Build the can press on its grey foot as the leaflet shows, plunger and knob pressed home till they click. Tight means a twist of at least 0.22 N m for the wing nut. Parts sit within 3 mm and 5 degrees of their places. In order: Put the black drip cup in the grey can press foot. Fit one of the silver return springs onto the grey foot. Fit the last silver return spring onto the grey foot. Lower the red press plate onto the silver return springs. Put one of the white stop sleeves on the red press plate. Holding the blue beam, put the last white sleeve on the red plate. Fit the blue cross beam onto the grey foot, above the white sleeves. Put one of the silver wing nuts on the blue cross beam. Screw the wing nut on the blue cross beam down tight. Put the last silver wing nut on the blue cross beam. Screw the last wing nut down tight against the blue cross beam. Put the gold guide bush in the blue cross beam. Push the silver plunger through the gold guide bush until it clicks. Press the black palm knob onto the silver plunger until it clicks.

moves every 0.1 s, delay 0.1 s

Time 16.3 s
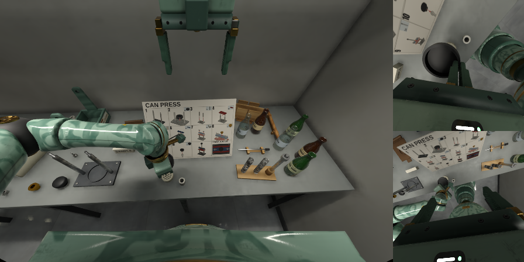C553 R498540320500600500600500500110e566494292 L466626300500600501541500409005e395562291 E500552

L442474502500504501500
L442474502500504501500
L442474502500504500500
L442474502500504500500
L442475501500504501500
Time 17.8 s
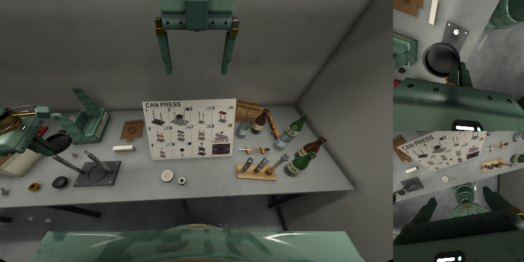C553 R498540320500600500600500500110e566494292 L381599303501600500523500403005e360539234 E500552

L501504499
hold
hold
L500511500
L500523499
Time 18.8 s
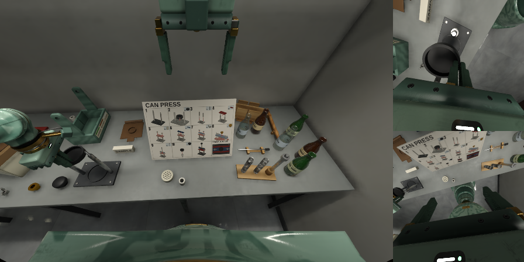C553 R498540320500600500600500500110e566494292 L381621302500600500523500403005e360542237 E500552

L500539498
L501540498
L501539498
L500533499
L500526499e503506511
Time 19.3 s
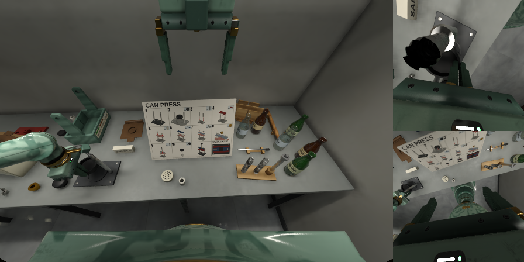C553 R498540320500600500600500500110e566494292 L381643302499600500523500403005e362548245 E500552

L501519499
L501513500
L500511499
L500510500
L500506500
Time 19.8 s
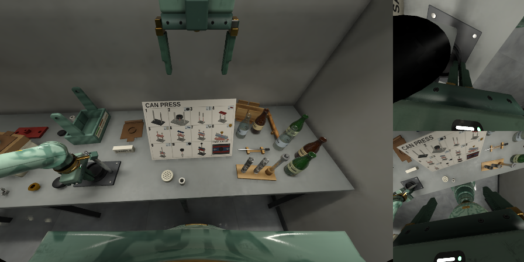C553 R498540320500600500600500500110e566494292 L381654302499600500523500403005e364552249 E500552

hold
hold
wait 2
L500500500
L499502500
L500503499
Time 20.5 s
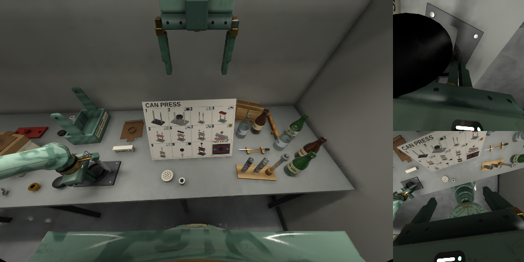C553 R498540320500600500600500500110e566494292 L381656302499600500523500403005e364553250 E500552

L500502499
L500502500
L500503500
L500503499
L500503499
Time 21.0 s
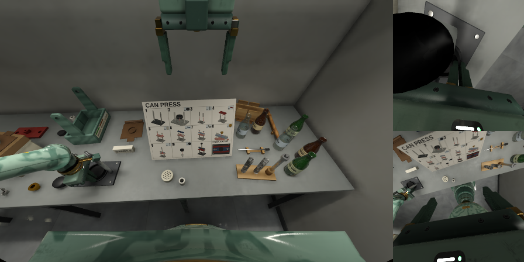C553 R498540320500600500600500500110e566494292 L381658302499600500523500403005e364554251 E500552

hold
hold
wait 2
R510509498500505500496 L500499500500500501516
R520520497500510500487
R531531497500515500500
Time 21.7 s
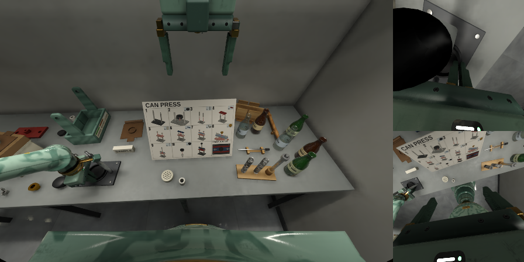C553 R500542320500600500600500497106e568494292 L381658302499600500523500403013e365554251 E500552

R539538496500519500492 L501497500
R543543495500521500500 L500487500
R544545494500522500491 L500475499
R545545494500522500500 L500460499
R545545494500522500491 L500449500
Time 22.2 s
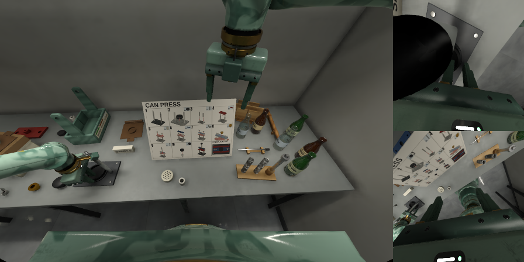C553 R520563318499600501593501462080e589506293 L381653301498600500523500403021e363552249 E500552

R544545495500523500500 L500442500
R544545495499523499491 L500438500
R544545495499522499500 L500437500
R544545495500522500490 L502437500
R544545494500523500500 L510439500
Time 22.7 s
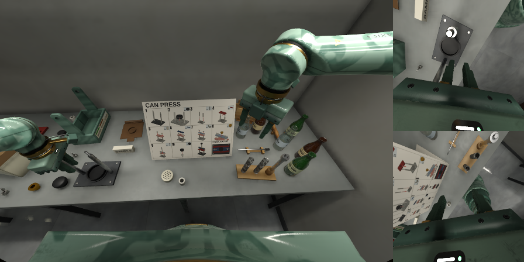C553 R545588316499600500569500427062e610521285 L381621302498600501523501403021e360542237 E500552

R544544494500523499493 L521446501
R541543495500522499500 L538468504
R535540496500519499500 L553492506
R523533498500511500500 L559511507
R511524499 L558521507e509510544
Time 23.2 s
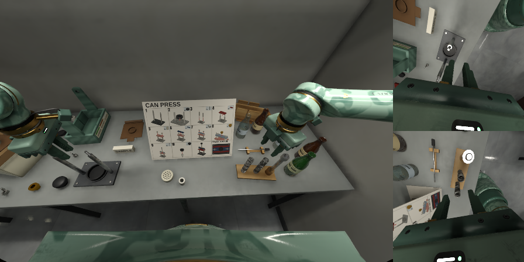C553 R567612313500600500533500406045e624535273 L396600303498600501523501403021e361541241 E500552

R503512500 L557525506500500499500e513511546
R500503500 L556526506e518516547
R500500500 L556529505e523521547
L553532505e525522543
L541538504
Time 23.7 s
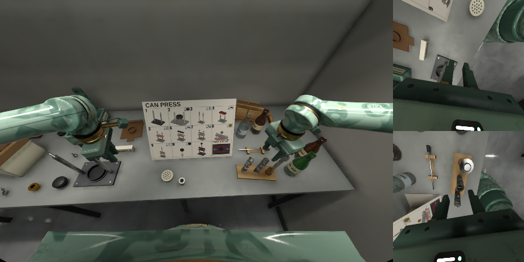C553 R570619313499600500531500405045e625538271 L428614307498600500523501403021e370549266 E500552

L527542503500500499500
L513536501
L503527500
L500515500
hold
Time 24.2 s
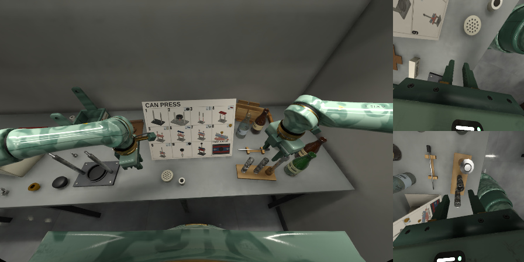C553 R570619313499600500531500405045e625538271 L441633308499600500523500403021e379560276 E500552

hold
hold
hold
R501509497500500499500
R502519495
R501523496
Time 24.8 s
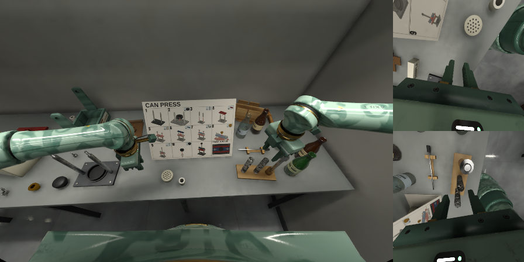C553 R570619313499600500531500405045e625539272 L441634308499600500523500403021e379561276 E500552

R501522498
R500518499
R500513500
R500506500
hold
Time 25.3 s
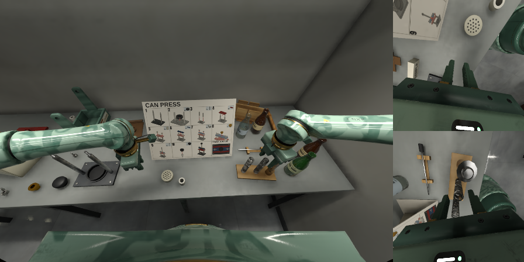C553 R571631312500600500531500405045e623544273 L441634308499600500523500403021e379561276 E500552

R500500500
R500500500501500500460
R500500499501500500460
R500499499500500500463
hold
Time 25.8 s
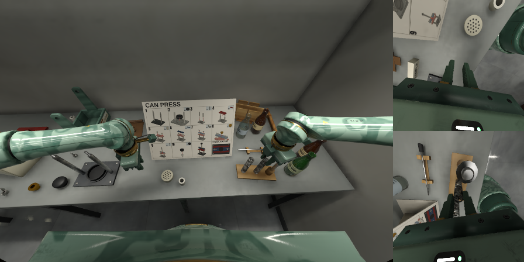C553 R571632312500600501531501405022e624544273 L441634308499600500523500403021e379561276 E500552

hold
hold
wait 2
R500488500 L499487499
R500476500 L499472500
R500469499 L500457500
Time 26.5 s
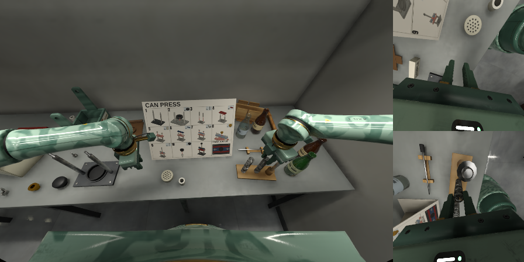C553 R571629312500600501531500405022e624543272 L440630308499600500523501403021e378560276 E500552

R500466499 L500448499
R499458500e503480494 L499445499
R498450500e503475494 L499448500
R491445502e500477499 L499459500499500499500
R482445503e492478507 L499472500
